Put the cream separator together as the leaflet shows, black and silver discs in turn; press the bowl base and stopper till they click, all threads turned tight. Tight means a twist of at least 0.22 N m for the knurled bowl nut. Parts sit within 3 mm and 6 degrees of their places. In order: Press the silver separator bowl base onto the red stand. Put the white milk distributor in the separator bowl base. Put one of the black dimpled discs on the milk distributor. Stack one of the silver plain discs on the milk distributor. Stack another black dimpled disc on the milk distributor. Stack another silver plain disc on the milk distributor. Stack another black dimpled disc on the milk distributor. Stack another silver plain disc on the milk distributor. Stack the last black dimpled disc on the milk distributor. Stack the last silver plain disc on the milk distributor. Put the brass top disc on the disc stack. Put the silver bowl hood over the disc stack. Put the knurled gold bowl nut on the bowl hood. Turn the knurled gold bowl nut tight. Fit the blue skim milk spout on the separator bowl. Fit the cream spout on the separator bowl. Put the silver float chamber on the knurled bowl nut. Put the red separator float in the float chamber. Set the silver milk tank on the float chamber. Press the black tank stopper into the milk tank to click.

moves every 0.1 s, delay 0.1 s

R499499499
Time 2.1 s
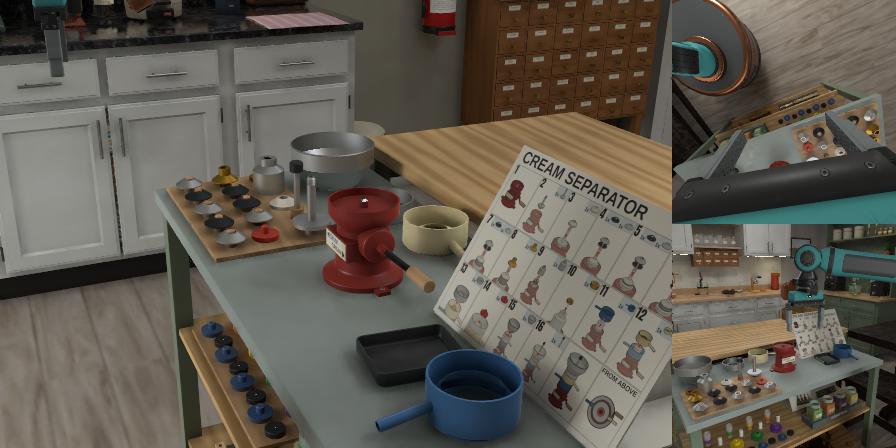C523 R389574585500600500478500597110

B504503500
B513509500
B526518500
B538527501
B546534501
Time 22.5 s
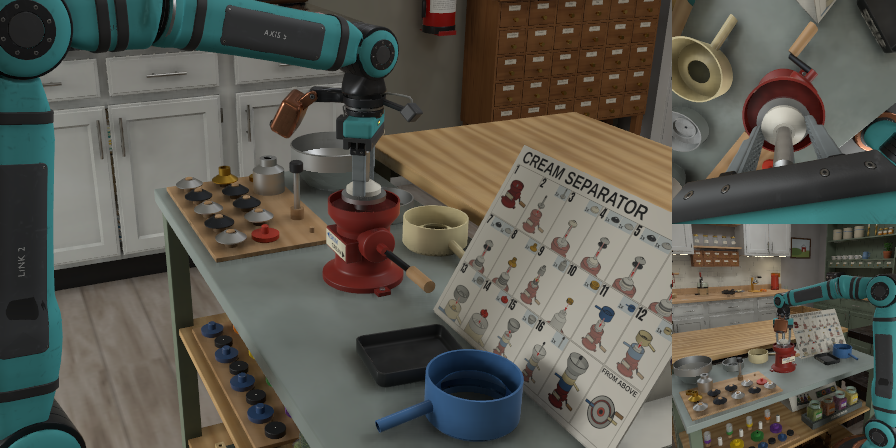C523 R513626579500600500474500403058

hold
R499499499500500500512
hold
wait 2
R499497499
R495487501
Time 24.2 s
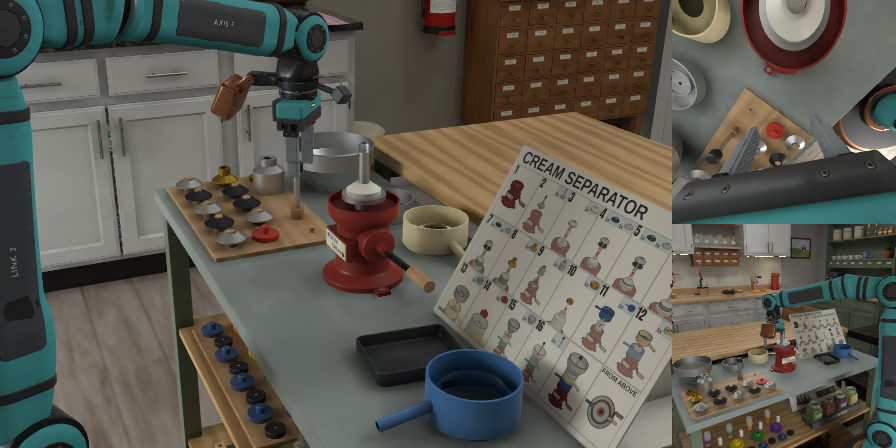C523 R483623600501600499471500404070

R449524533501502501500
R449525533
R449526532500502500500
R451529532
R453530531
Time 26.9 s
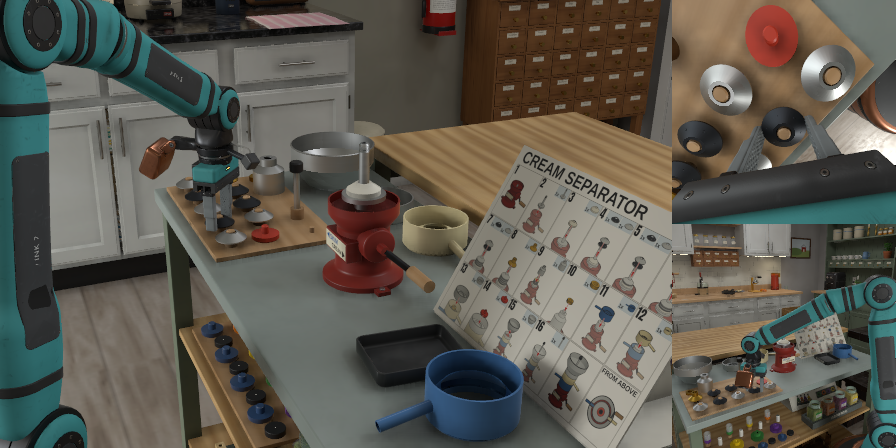C523 R444661627500600500468499405057

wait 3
R500486499
R501473498
R508456493
R517447487
R528444481
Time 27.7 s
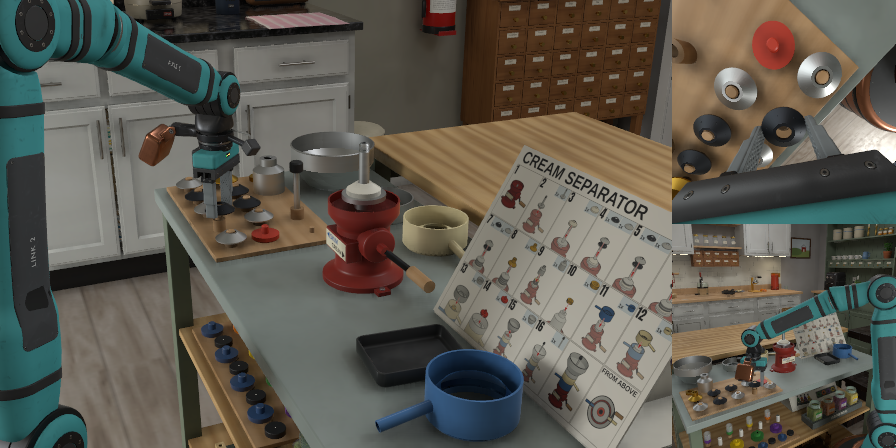C523 R446651626500600500468500405057

R534446476
R539452472
R542455470
R545458469500500499500
R546459468
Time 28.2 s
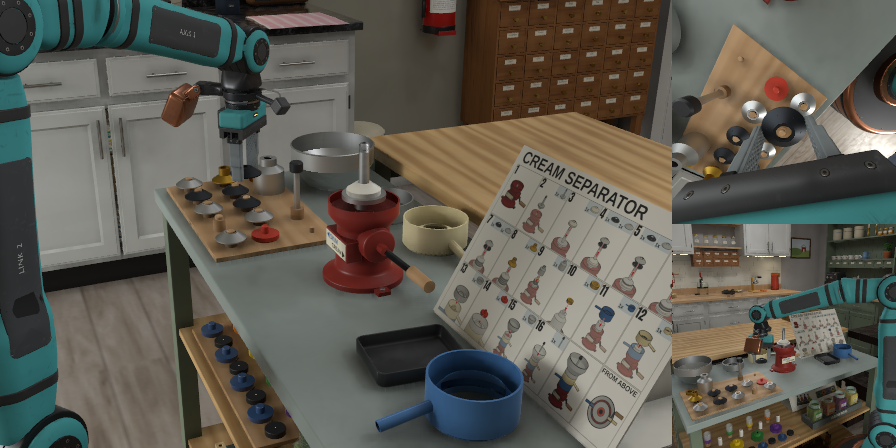C523 R461630615499600500468500405057

R547461467
R547463466
R549465466
R550466466
R550468465
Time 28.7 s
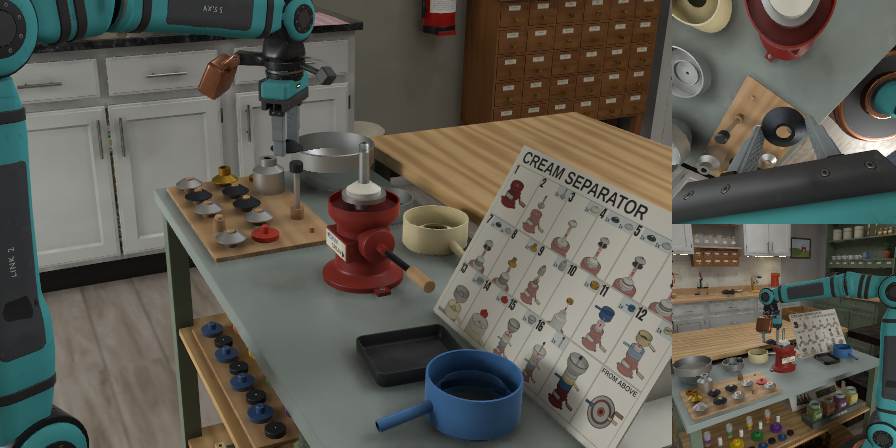C523 R482614601499600501468500405057

R551469464
R552472463
R552476463
R548485466
R542494471
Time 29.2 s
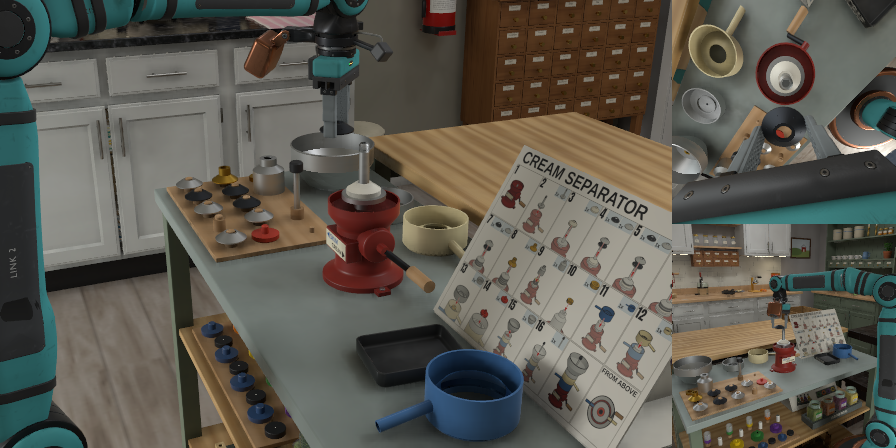C523 R504601586499600501468500405057

R528504480
R515511489
R504511496
hold
hold
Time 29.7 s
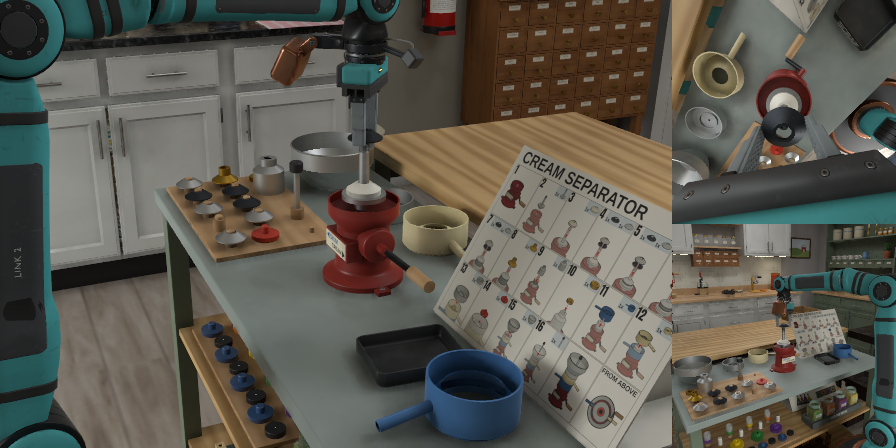C523 R513604579500600500468500405057

hold
R499506499
R499515499
R499523499
R499527500
R499533499
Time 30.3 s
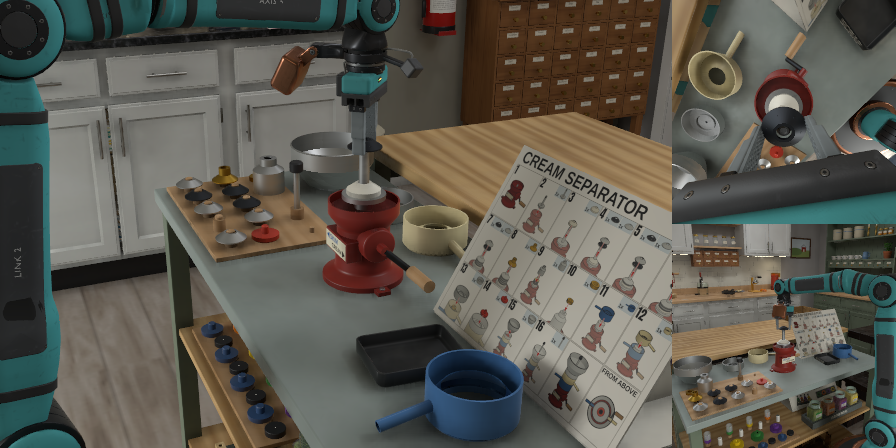C523 R513609579500600500468500405057

R499538499
R499536499
R499527499
R499514499
R499505499
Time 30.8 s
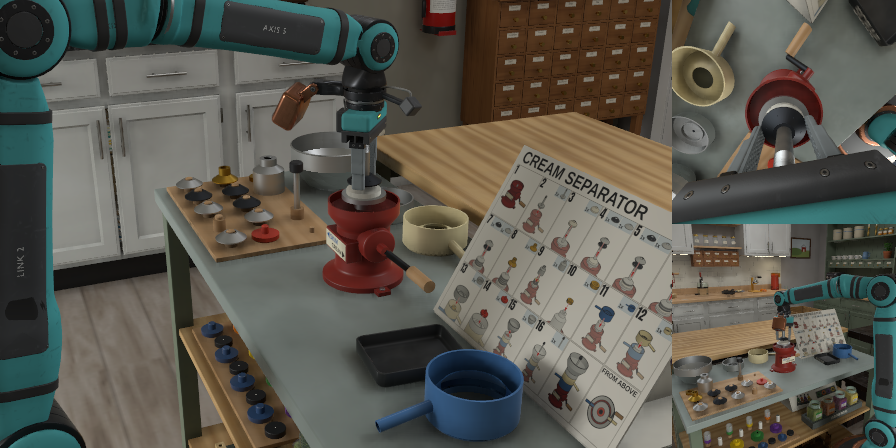C523 R513624579500600500468500405057

hold
hold
R499500499500500500513
hold
hold
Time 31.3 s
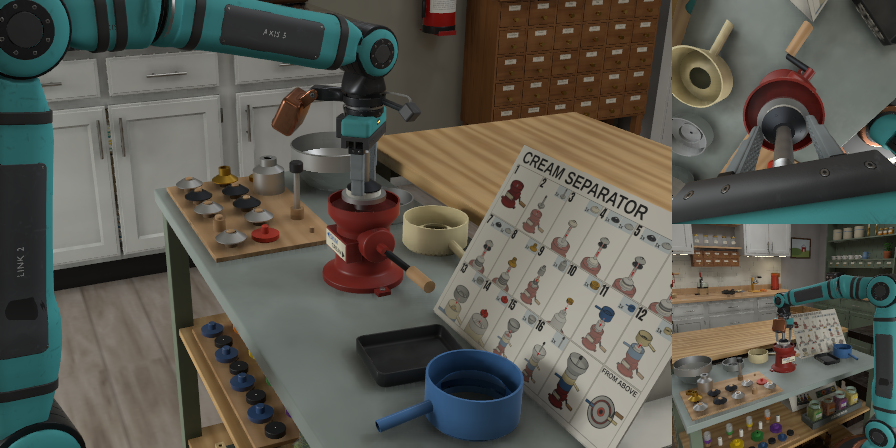C523 R513625579500600500468500405070

hold
R495494501
R489486504
R475484510
R459490517
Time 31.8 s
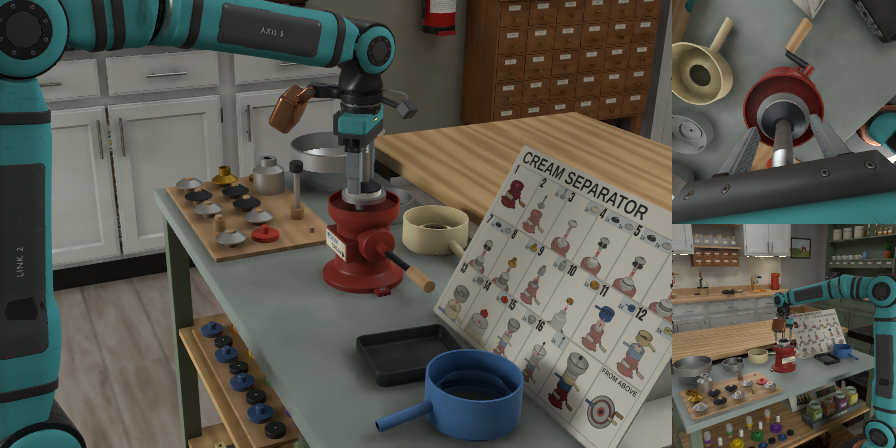C523 R511623580500600500468500405070

R446502523
R440511526
R440517526
R441522526
R441524526
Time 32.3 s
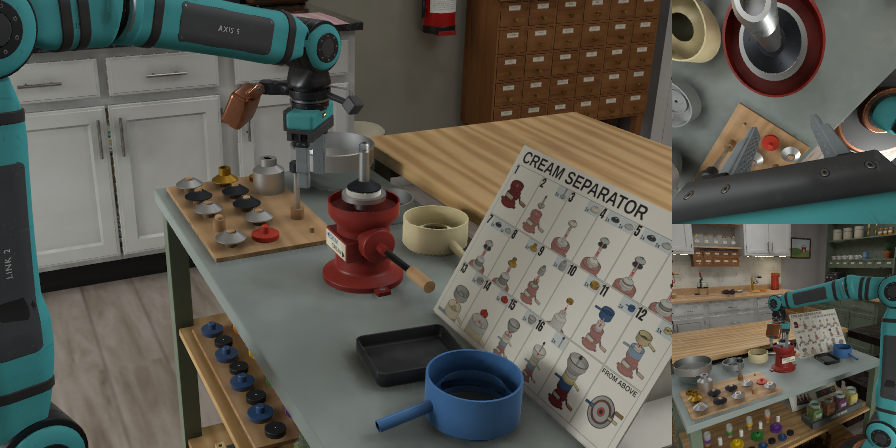C523 R488626591501600499468500405070

R442527526
R443528525
R444530524
R447532522
R453533520
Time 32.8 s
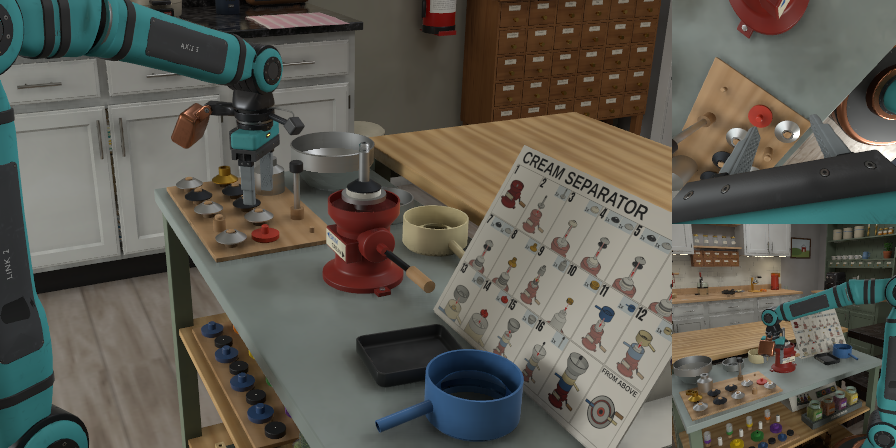C523 R464638602501600499468500405070

R464531515
R478526509
R490518504
R497509501
hold
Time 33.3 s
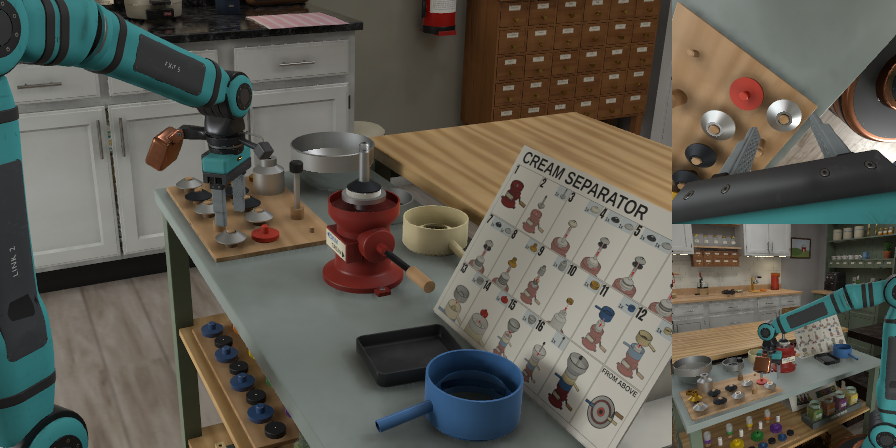C523 R452650608500600500468500405070

hold
hold
R499511499
R498522500
R498528500
R499524500
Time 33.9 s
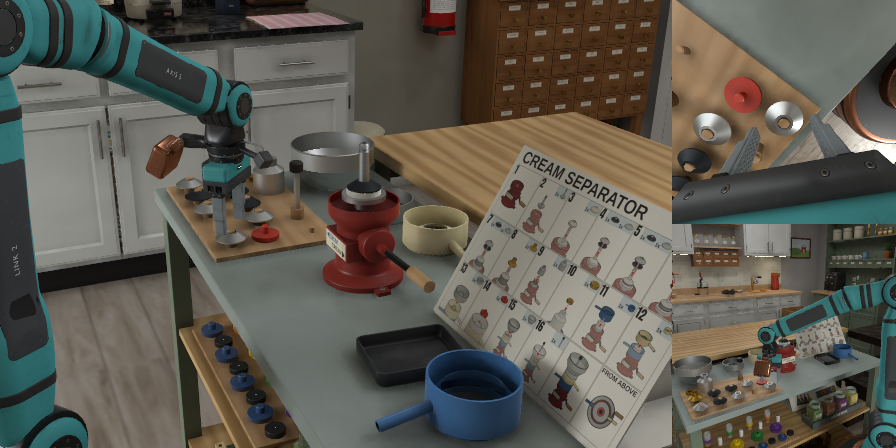C523 R452655608500600500468500405070

R500514499
hold
hold
R499499499500500500460
R499499499500500500460
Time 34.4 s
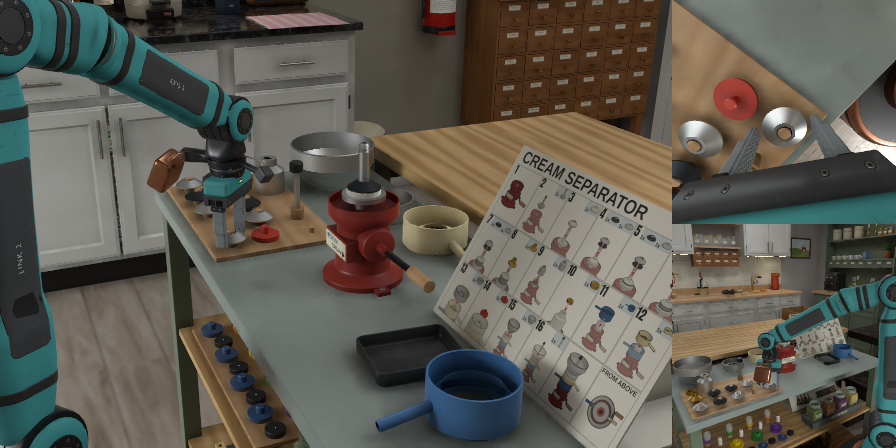C523 R452660608500600500468500405068

R499499499500500500460
R499499499500500500490
R499499499500500500490
R499499499500500500490
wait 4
R500487499
R502474499
R510456495
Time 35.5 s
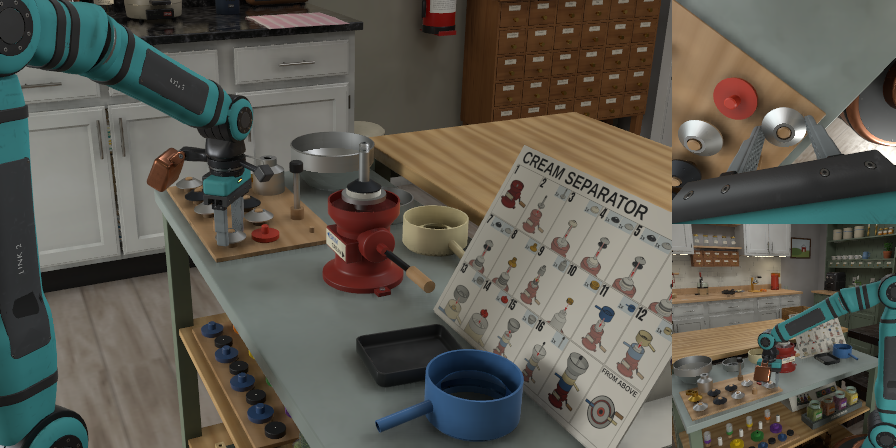C523 R452659608500600499468499405057

R519448490
R530444485
R537445482
R541447480
R543449479
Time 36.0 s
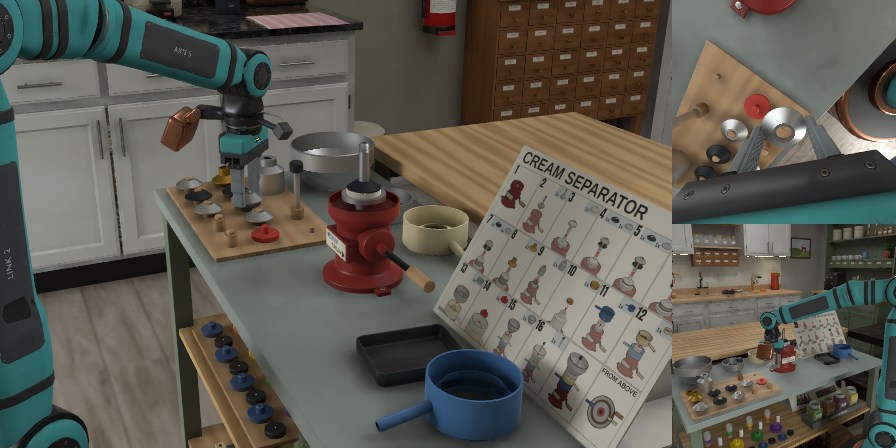C523 R462637603499600500468500405057

R544452478
R546453478
R547455477
R548456477
R549458476
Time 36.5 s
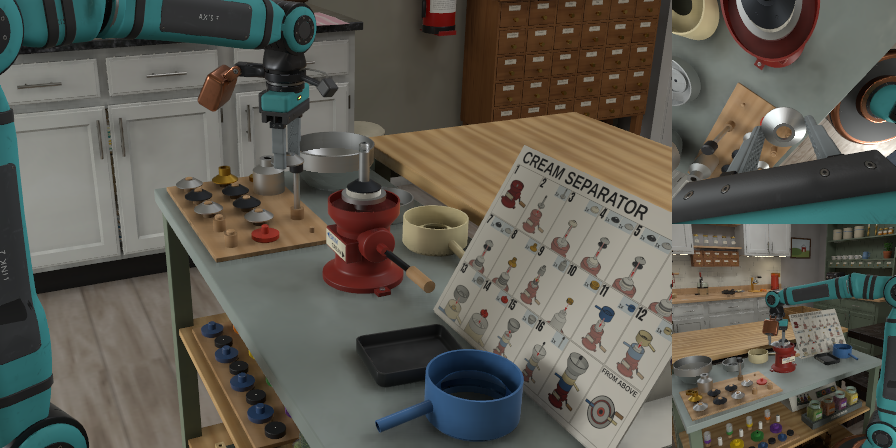C523 R482617594499600500468500405057

R550459476
R552462475
R553468475
R549481476
R541495480
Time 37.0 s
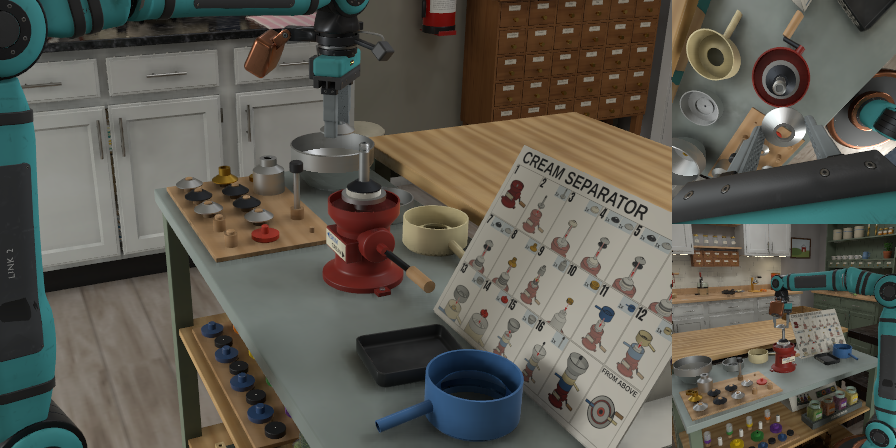C523 R504600584499600500468500405057

R526508487
R513514493
R504512497
hold
hold
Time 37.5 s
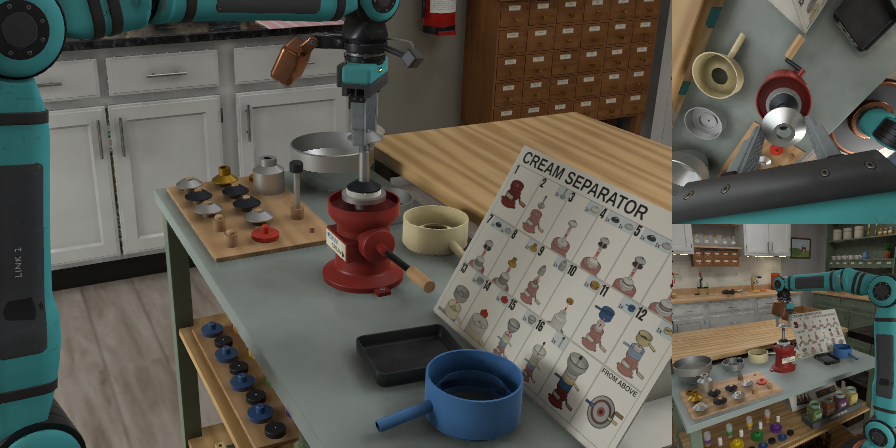C523 R513604579500600499468499405057

hold
R499506499
R498514499
R498522499
R499525500
R499531499
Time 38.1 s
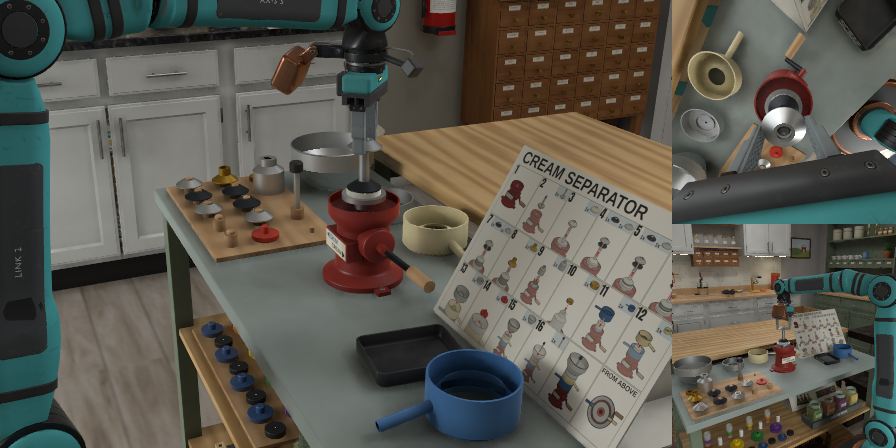C523 R513608579500600499468499405057

R500536499
R499533499
R499525499
R499513499
hold
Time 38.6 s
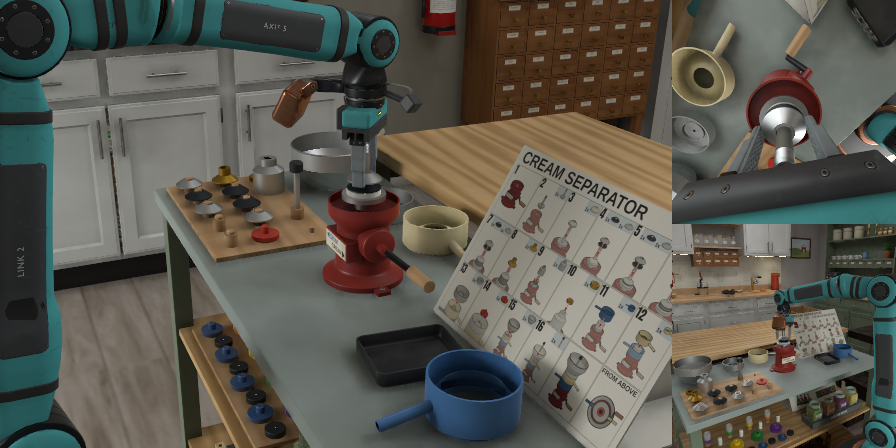C523 R513622579500600499468499405057

hold
hold
R499499499500500500513
hold
hold
